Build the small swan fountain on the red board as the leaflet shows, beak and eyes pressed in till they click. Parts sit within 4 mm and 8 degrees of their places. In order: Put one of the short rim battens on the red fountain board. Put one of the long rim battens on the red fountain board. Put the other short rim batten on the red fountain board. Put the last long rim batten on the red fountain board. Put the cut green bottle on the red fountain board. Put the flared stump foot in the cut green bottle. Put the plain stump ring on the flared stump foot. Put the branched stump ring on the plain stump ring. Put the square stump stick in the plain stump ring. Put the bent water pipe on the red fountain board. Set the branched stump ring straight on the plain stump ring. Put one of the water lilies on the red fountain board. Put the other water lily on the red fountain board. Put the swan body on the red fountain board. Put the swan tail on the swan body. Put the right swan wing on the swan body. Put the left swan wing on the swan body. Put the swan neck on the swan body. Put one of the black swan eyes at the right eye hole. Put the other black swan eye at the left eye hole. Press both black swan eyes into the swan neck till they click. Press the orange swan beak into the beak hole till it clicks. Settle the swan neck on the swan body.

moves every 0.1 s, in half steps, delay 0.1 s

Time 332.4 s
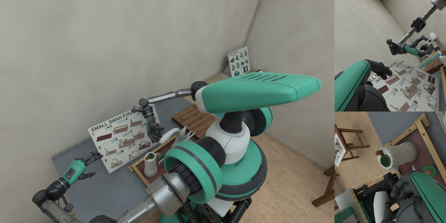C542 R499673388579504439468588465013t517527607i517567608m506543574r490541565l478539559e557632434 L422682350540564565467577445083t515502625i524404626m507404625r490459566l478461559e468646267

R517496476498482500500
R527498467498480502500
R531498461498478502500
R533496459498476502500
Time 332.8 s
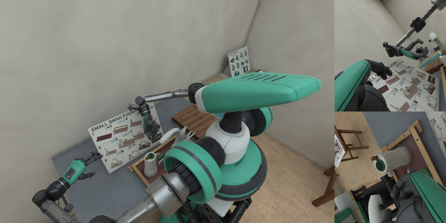C542 R494673392579505439468588465013t517527607i517567608m506543574r490540566l478539559e553632430 L421682350540564565467577445083t515502625i524404626m507404625r490459566l478461559e468646267

R539502455496476496500e452512435
R549514453492476488500e444496425
R549512459494478490500e442480422
R547502475500478506500e459482445
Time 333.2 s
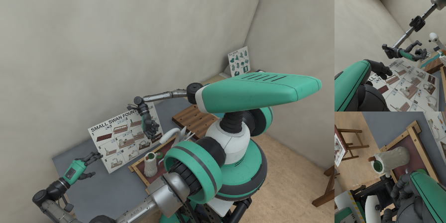C542 R493675394580502440470588464013t517527607i517567608m506543574r490540566l478539559e550629426 L421682350540564565467577445083t515502625i524404626m507404625r490459566l478461559e468646267

R558508490506476518500e488504484
R570520502509478522500e512518518
R572522506511480524500e523522529
R568520508513480526500e529526531
